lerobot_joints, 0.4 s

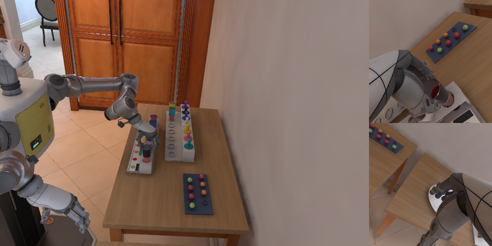R joints -15 89 38 130 -97 78 -143, 407 -389 226, 0 0 -100, 100 0 0, 104, tips 9 -10 133, 25 112 135, 7 113 135, -11 113 131. L joints 66 56 -67 137 44 -91 91, 559 125 133, -1 0 -100, -100 3 1, 35, tips 14 -24 134, 26 -76 135, 7 -75 135, -11 -47 60. Torso joints 706. Base. Camera 728 -884 908, 0 86 -52, 99 6 10
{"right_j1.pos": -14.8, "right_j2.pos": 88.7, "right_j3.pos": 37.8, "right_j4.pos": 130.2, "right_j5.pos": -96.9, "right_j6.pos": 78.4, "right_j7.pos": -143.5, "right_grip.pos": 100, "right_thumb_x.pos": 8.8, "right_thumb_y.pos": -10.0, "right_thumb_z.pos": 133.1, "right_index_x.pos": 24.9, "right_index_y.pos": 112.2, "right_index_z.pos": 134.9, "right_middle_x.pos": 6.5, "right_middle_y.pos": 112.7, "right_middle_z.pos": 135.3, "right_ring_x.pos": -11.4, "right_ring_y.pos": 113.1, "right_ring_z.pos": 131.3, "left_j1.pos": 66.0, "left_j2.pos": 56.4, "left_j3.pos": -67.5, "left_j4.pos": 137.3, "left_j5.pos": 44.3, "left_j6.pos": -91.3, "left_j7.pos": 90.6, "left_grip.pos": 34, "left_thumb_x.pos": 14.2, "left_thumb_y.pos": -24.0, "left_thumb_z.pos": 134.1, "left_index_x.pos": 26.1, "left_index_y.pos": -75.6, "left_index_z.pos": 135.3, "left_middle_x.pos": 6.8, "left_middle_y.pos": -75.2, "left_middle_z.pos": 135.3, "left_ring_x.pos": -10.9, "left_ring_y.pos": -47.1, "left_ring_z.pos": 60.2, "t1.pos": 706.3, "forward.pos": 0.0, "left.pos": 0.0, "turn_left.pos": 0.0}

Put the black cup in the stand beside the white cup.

{"right_j1.pos": -14.8, "right_j2.pos": 88.7, "right_j3.pos": 37.8, "right_j4.pos": 130.2, "right_j5.pos": -96.9, "right_j6.pos": 78.4, "right_j7.pos": -143.5, "right_grip.pos": 100, "right_thumb_x.pos": 8.8, "right_thumb_y.pos": -9.9, "right_thumb_z.pos": 133.1, "right_index_x.pos": 24.9, "right_index_y.pos": 112.2, "right_index_z.pos": 134.9, "right_middle_x.pos": 6.5, "right_middle_y.pos": 112.7, "right_middle_z.pos": 135.4, "right_ring_x.pos": -11.4, "right_ring_y.pos": 113.0, "right_ring_z.pos": 131.4, "left_j1.pos": 62.2, "left_j2.pos": 55.0, "left_j3.pos": -70.1, "left_j4.pos": 135.9, "left_j5.pos": 38.3, "left_j6.pos": -89.7, "left_j7.pos": 90.7, "left_grip.pos": 20, "left_thumb_x.pos": 15.0, "left_thumb_y.pos": -38.7, "left_thumb_z.pos": 131.2, "left_index_x.pos": 24.9, "left_index_y.pos": -66.9, "left_index_z.pos": 133.4, "left_middle_x.pos": 6.6, "left_middle_y.pos": -68.9, "left_middle_z.pos": 133.3, "left_ring_x.pos": -10.9, "left_ring_y.pos": -46.5, "left_ring_z.pos": 60.1, "t1.pos": 706.4, "forward.pos": 0.0, "left.pos": 0.0, "turn_left.pos": 0.0}
